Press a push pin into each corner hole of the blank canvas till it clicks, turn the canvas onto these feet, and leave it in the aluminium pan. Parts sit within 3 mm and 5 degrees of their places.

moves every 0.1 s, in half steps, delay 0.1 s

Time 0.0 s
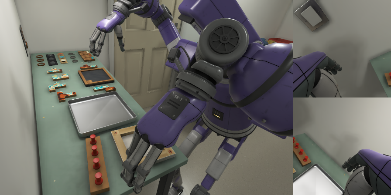C532 R469553405500600500428500431096t515488623i521606624m504606625r487607622e521528485 L509567297500600500572500569096t515512623i521394624m504394625r487393622e591545284

hold
B495500495
B483500483
B466501468
B452502455
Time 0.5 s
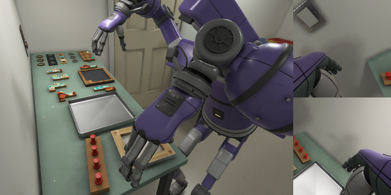C532 R473553415500600500425501434096t515488623i521606624m504606625r487607622e530528492 L508567305501600501575499566096t515512623i521394624m504394625r487393622e590545289

B446503449
B447503449
B455502457
B469501470
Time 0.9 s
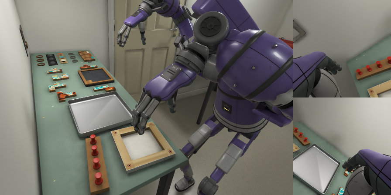C532 R494553447500600500416499445096t515488623i521606624m504606625r487607622e559528515 L513566333500600500584500555096t515512623i521394624m504394625r487393622e590545305

B487500486
hold
hold
hold
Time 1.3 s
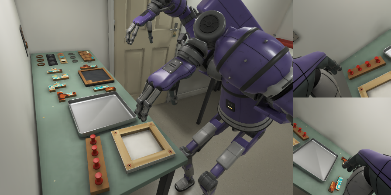C532 R497553451500600500415500447096t515488623i521606624m504606625r487607622e565528519 L513567338500600500585500553096t515512623i521394624m504394625r487393622e591545308

hold
hold
hold
hold
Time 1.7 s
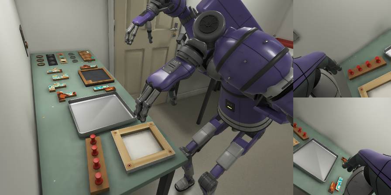C532 R497553451500600500415500447096t515488623i521606624m504606625r487607622e564528518 L513567337500600500585500553096t515512623i521394624m504394625r487393622e590545307

hold
hold
hold
Li501500500r500508501
Li502500500m501500500r500538496
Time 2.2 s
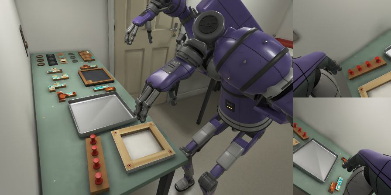C532 R497553451500600500415500447096t515488623i521606624m504606625r487607622e564528518 L513567338500600500585500553096t515512623i521394624m504394625r487393622e590545307

Li502500500m502500500r502563471
Lr502554450
Lr503528454
Li501500500r501505472
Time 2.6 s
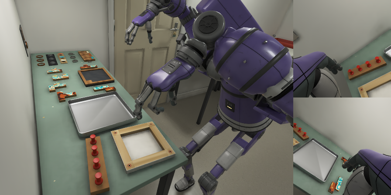C532 R497553451500600500415500447096t515488623i521606624m504606625r487607622e564528518 L513567338500600500585500553096t515512623i523394624m506394625r489459584e590545307

Lr500500491
Lr500499495
L497504497500502500500t500495501i500509501m500506500
L490512493500504500500t500489501i500514501m500511500
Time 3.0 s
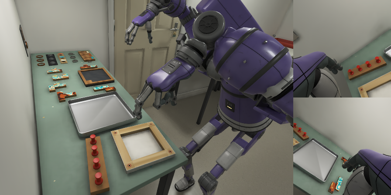C532 R497553451500600500415500447096t515488623i521606624m504606625r487607622e564528518 L513567338500600500585500553096t515512623i524395624m506394625r490460568e590545307

L474526483500510500500t500489501i500514500m500512500
L460542472500516500500t500487500i500511500m500512500
L446558464500522500500t500487500i500512500m500512500
L440566458500524500500t500487500i500513500m500512500
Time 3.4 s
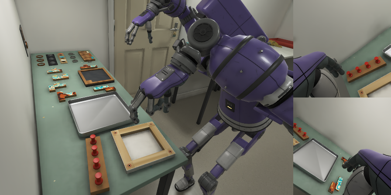C532 R497553451500600500415500447096t515488623i521606624m504606625r487607622e564528518 L508571334500600500588500547076t515500624i524411625m506407625r490460566e590549307

L435570455500526500500t500487500i500512500m500512500
L433570454499526501500t500489500i500505500m500512500e480542506
L432572455500526503500t500496500i500504500m500505500e476538510
L433570457500526503500t500498500m500504500
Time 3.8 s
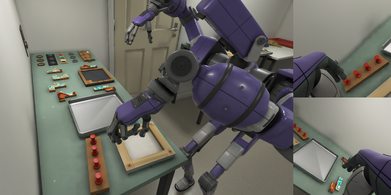C532 R497553451500600500415500447096t515488623i521606624m504606625r487607622e564527518 L495585325501600500595499530045t515484624i524425625m506422625r490460566e586558307

L436568457500526500500t500501500i500501500m500501500
L443560461499524501500t500491499i499505500m500506499r500500499
L455550469500520503500t500499500i500501500m501501500r500500501
L467534479500514503500t500492499i500504499m500504499r500500499
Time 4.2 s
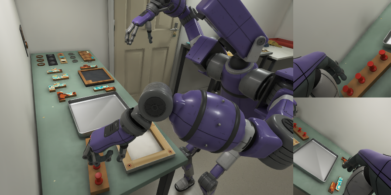C532 R497553451500600500415500447096t515488623i521606624m504606625r487607622e564528518 L482599317501600500599499512039t515481624i524427625m506427625r490460566e579565312

L480516489t500502500i500498500m500498500r500500501
L491506497
hold
L500500500500500500500
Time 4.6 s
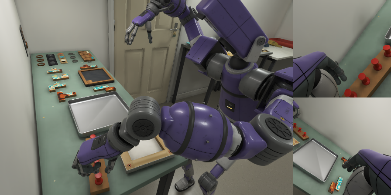C532 R497553451500600500415500447096t515488623i521606624m504606625r487607622e564528518 L477604314500600500600500506036t515478624i523428625m506427625r490460566e575568315

hold
hold
L501516499t500496500i500505500m500504500
L501534499
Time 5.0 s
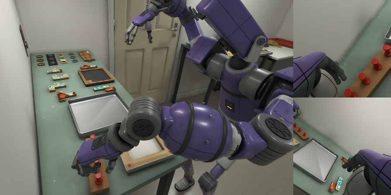C532 R497553451500600500415500447096t515488623i521606624m504606625r487607622e564528518 L477604314500600500600500506038t515479624i523427625m506427625r490460566e575568316

L501542499t500496500i500505500m500504500
L500532500t500497500i500505500m500504500
L500522500t500497500i500505500m500504500
L501514499t500497500i500505500m500504500
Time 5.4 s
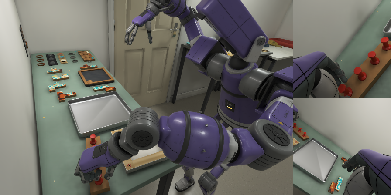C532 R497553451500600500415500447096t515488623i521606624m504606625r487607622e564528518 L477611314500600500600500506027t515475624i523434625m506432625r490460566e575572315

Lt500497500i500505500m500504500
Lt500497500i500505500m500504500
Lt500497500i500505500m500504500
Lt500496500i500505500m500504500
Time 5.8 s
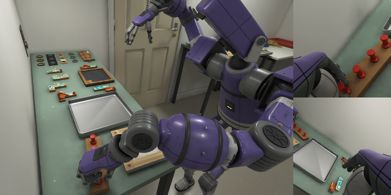C532 R497553451500600500415500447096t515488623i521606624m504606625r487607622e564528518 L478613314500600500600500506017t515471624i523441626m506438625r490460566e576573315

Lm500504500
Lt499496500m500504500
Lt499496500m500504500
Lt500496500
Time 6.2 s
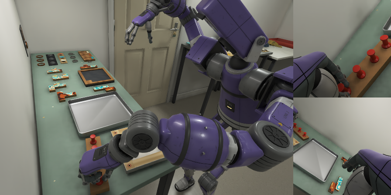C532 R497553451500600500415500447096t515488623i521606624m504606625r487607622e564528518 L478613313500600500600500506008t515467624i523444626m506443625r490460566e576573315

Lt500496500
L500496500t500498499i500502499r500500499
L500484500t500494498i499504498m500503498r500500498
L504468504t501490497i499506498m500505498r500500497e504478496
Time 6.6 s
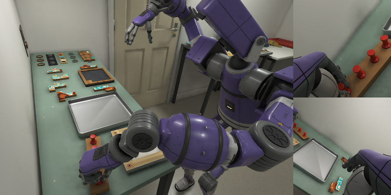C532 R497553451500600500415500447096t515488623i521606624m504606625r487607622e564528518 L478612313500600500600500506006t515465624i523445625m506443625r490460566e576573315

L518450513m500505498r500500497
L541450524t501491497m500505498r500500497
L568468539t501491497i499506498m500506497r500500497
L589492549r500500497
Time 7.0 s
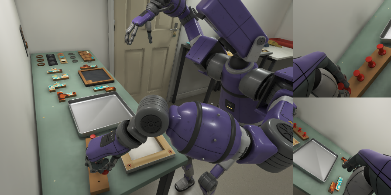C532 R497553451500600500415500447096t515488623i521606624m504606625r487607622e564528518 L485602318499600500600501506003t515464624i524446625m506444625r490460562e583568309

L595502552r500500497e576502451
L595502555
L595502557i499504499r500499497
L595504555
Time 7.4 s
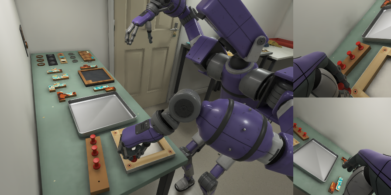C532 R497553451500600500415500447096t515488623i521606624m504606625r487607622e564528518 L505603329499600500600501506003t515464624i524447625m507444625r490459558e597569300

L595504555
L594502553t500490497i499505498r500499499e552494481
L585502550
L575502543
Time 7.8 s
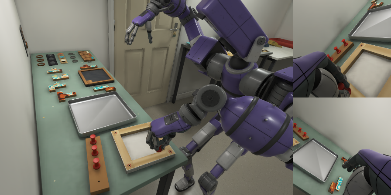C532 R497553451500600500415500447096t515488623i521606624m504606625r487607622e564528518 L524603340499600500600501506003t515464624i524447625m507444625r490458556e608568296

L553502532
L530500518
L513500507
hold
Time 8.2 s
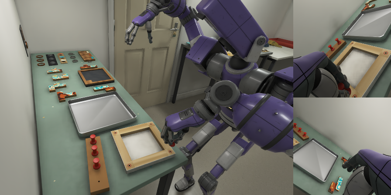C532 R497553451500600500415500447096t515488623i521606624m504606625r487607622e564528518 L532603344500600500600500506003t515464624i524447625m507444625r490458556e611569295

hold
hold
L499508501
L500514503501500501500
L501518501
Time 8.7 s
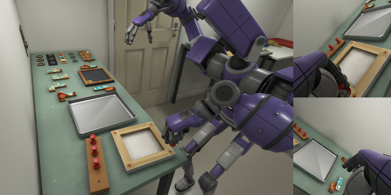C532 R497553451500600500415500447096t515488623i521606624m504606625r487607622e564528518 L532604344500600500600500506003t515464624i524447625m507444625r490458556e611569295

L500518500503500503500
L500518500
L500516500
L500512500
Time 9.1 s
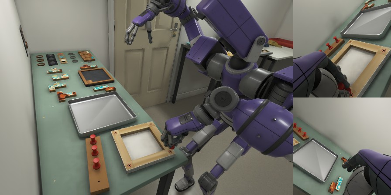C532 R497553451500600500415500447096t515488623i521606624m504606625r487607622e564528518 L532608344498600502600501506003t515464624i524447625m507444625r490458556e613572295

L500510500
L500508500
L500508500
L500508500
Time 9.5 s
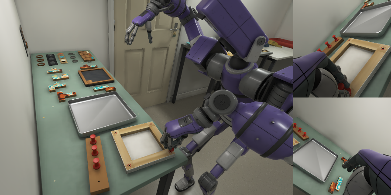C532 R497553451500600500415500447096t515488623i521606624m504606625r487607622e564528518 L532610344498600502600501506003t515464624i524447625m507444625r490458556e613573295

L500510500
L500512500
L500516500
hold
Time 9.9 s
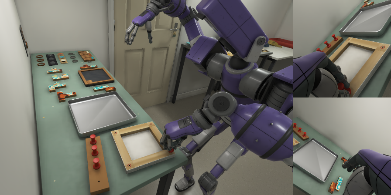C532 R497553451500600500415500447096t515488623i521606624m504606625r487607622e564528518 L532611344498600502600502506003t515464624i524447625m507444624r490458556e613574295

hold
L503508500499500499500
hold
hold
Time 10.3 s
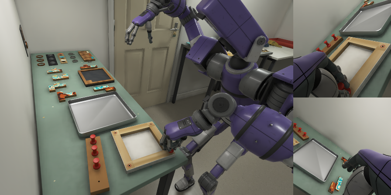C532 R497553451500600500415500447096t515488623i521606624m504606625r487607622e564528518 L532612344498600501600502506003t515464624i524447625m507444624r490458556e613574295

L503514500501500501500
L504520501
L506522500501500501500t501490497i499503499r500499499
L504526499e510504499
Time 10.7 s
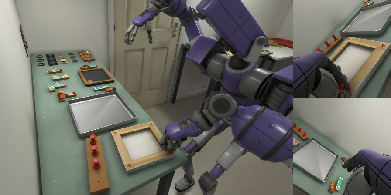C532 R497553451500600500415500447096t515488623i521606624m504606625r487607622e564528518 L532612344496600501600504506003t515464624i524448625m507444624r490458556e614574295

L504528499501500499500
L506528500
Li499504498m499505498
hold
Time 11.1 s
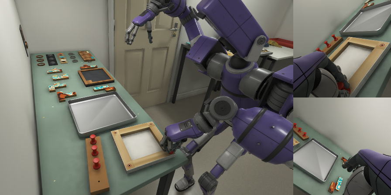C532 R497553452500600500415500447096t515488623i521606624m504606625r487607622e564527518 L532613344494600502600506506003t515463624i524448625m507444624r490457555e615574294

hold
L503516500t501495499i499502500m500503500
L500508500t501500500i500500501m501500500
L500502500t500501500i500499500m501499500
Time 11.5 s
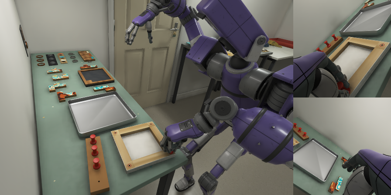C532 R497553451500600500415500447096t515488623i521606624m504606625r487607622e564527518 L532613344495600502600505506003t515463624i524447625m506444625r490457555e615574294

L500498500t500502500i500498500m500498500
L500496500t500502500i500497500m500498500
L499492499t500503500i500497500m500497500
L499488499t500508500i500488500m500491500r500502504
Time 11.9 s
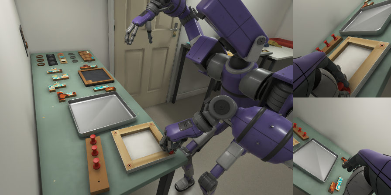C532 R497553451500600500415500447096t515488623i521606624m504606625r487607622e564527518 L532613344496600502600504506008t515466624i524445625m506441625r490457555e615574294

L500484500t500514500i500483500m500486500r500503506
L500480500t500511500r500503507
L497472500r500501506
L480462494r500500504
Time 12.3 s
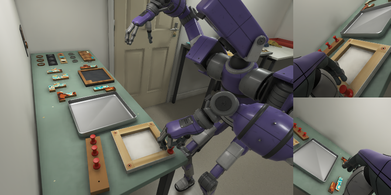C532 R497553451500600500415500447096t515488623i521606624m504606625r487607622e564527518 L532609344496600502600504506035t515478624i524428625m506428625r490460562e614573294

L459458488r500500503
L431472476
L411492471499500499500r500500501e441492517
L399502468e432494523
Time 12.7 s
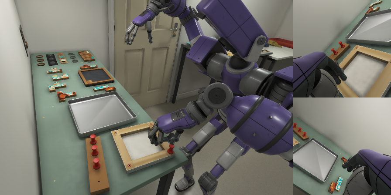C532 R497553451500600500415500447096t515488623i521606624m504606625r487607622e564527518 L522602341496600502600503506037t515479624i524427625m506427625r490460566e608570296

L397504465499500499500e431496527
L399504465499500499500e434498530
L399506465
L397506465497500500500
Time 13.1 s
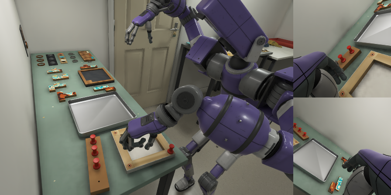C532 R497553451500600500415500447096t515488623i521606624m504606625r487607622e564528518 L498603333499600502600501506037t515479624i524427625m506427625r490460566e590569303

L398504467497500500500
L402504468
L415504472
L436502479497500500500
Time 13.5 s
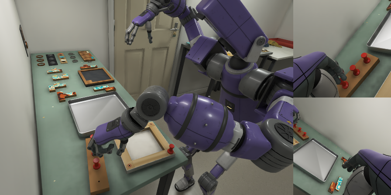C532 R497553451500600500415500447096t515488623i521606624m504606625r487607622e564528518 L478604327500600501600500505037t515479624i524427625m506427625r490460566e575568315

L462502488
L482500493
hold
hold
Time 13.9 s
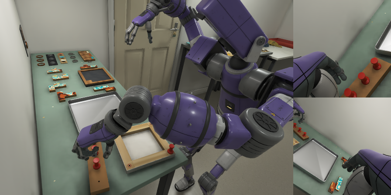C532 R497553451500600500415500447096t515488623i521606624m504606625r487607622e564528518 L473604325500600500600500505037t515479624i524427625m506427625r490460566e570568320

hold
L499518499t500498500i500502500m500502500
L499534499t500496500i500504500m500504500
L499540499e501514499
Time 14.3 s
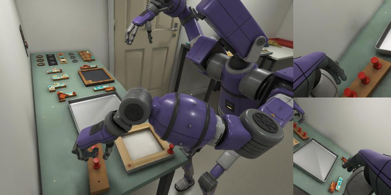C532 R497553451500600500415500447096t515488623i521606624m504606625r487607622e564528518 L473607325500600500600500505034t515478624i524429625m506429625r490460566e571569320

L500532500t500496500i500504500m500504500
L500522500i500504500m500504500
L500514500t500497500i500504500
Lt500497500i500504500m500504500
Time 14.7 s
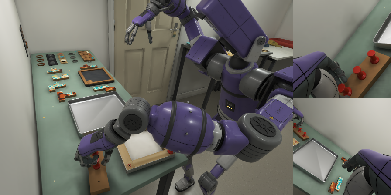C532 R497553451500600500415500447096t515488623i521606624m504606625r487607622e564528518 L473612325500600500600500505026t515474624i524433625m506433625r490460566e571571320

Lt500497500i500504500m500504500
Lt500497500i500504500m500504500
Lt500497500i500504500m500504500
Lt500497500i500504500m500504500
